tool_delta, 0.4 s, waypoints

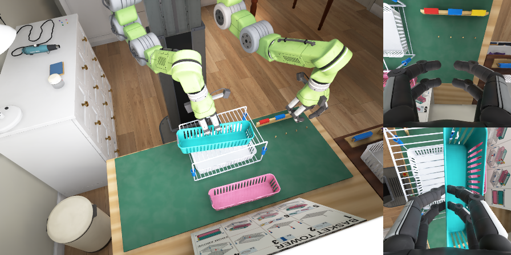R 24 634 461, 27 96 -11, 13 -15 -98, 0, tips 19 -6 146, 18 5 146, -18 4 146, -18 -6 145. L 350 669 521, 0 100 -1, 96 0 28, 20, tips 19 18 130, 18 -18 130, -18 -18 131, -18 17 131. Base. Camera 870, -6 80 59, 100 8 0

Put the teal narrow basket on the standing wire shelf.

R535479521504503484500t500524485i500465475m500466476r500533477 L500500500500500500499t500500500i500500500m500500500r500500500 B500500500
